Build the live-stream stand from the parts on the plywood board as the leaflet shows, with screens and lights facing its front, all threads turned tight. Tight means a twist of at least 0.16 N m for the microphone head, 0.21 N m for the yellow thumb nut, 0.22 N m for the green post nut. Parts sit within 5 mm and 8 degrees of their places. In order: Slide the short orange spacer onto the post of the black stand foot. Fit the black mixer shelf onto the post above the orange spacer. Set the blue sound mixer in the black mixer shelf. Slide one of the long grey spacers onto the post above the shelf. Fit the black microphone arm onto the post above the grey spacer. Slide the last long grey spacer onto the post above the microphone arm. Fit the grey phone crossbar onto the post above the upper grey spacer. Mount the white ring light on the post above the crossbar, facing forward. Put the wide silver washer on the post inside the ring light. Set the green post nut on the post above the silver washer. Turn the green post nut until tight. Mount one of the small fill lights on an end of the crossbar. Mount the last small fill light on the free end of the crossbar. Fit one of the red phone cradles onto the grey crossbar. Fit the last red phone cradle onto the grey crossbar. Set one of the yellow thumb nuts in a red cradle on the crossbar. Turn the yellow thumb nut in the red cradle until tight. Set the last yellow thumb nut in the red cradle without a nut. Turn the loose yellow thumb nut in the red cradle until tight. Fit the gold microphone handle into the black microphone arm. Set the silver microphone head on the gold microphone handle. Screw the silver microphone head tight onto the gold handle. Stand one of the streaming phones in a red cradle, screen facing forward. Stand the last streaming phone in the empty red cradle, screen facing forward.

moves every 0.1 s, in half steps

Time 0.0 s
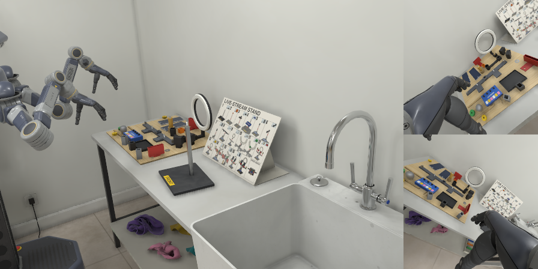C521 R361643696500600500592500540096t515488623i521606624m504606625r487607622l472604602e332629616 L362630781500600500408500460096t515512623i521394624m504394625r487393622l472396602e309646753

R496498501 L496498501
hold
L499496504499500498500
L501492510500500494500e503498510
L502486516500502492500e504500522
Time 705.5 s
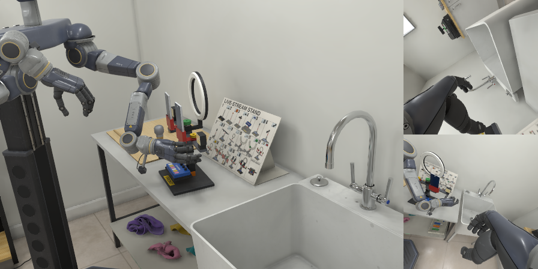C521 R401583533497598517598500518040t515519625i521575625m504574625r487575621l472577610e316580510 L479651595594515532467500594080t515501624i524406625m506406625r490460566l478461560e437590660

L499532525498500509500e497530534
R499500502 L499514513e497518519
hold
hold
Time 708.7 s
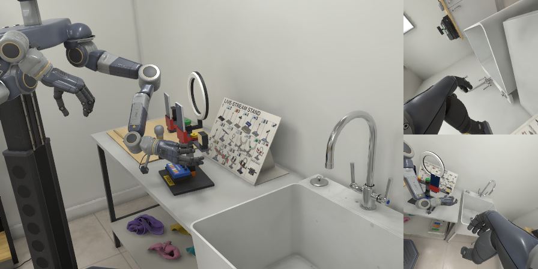C521 R401583533497598517598500518040t515519625i521575625m504574625r487575621l472577610e316580510 L479653597593518531468500595080t515501624i524406625m506406625r490460566l478461560e437594666

L456484489
L455480488
L453480486
L451478487
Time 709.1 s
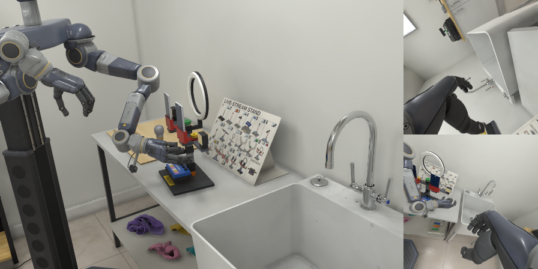C521 R401583533497598517598500518040t515519625i521575625m504574625r487575621l472577610e316580510 L469649594593518531468500595081t515501624i524406625m506406625r490460566l478461560e436594663

L458480489
L469484492
L482492497
hold
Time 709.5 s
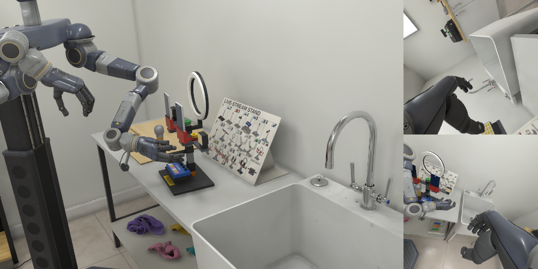C521 R401583533497598517598500518040t515519625i521575625m504574625r487575621l472577610e316580510 L464647592593518531468500595081t515501624i524406625m506406625r490460566l478461560e436594660

hold
hold
hold
L499498502
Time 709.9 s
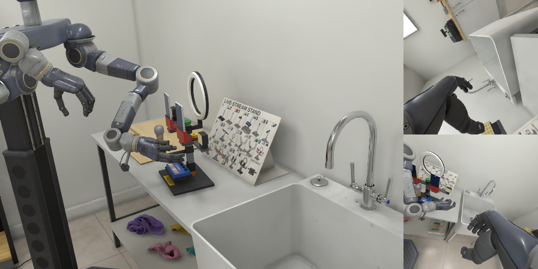C521 R401583533497598517598500518040t515519625i521575625m504574625r487575621l472577610e316580510 L464647592593518531468500595081t515501624i524406625m506406625r490460566l478461560e436594660

hold
hold
hold
hold
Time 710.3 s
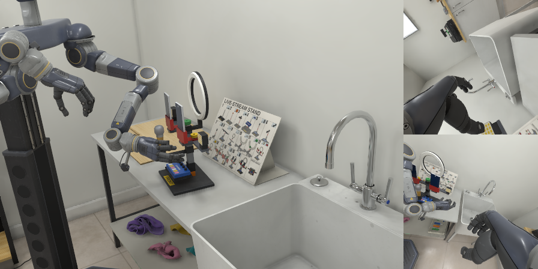C521 R401583533497598517598500518040t515519625i521575625m504574625r487575621l472577610e316580510 L464647592593518532468500595081t515501624i524406625m506406625r490460566l478461560e436594660

done
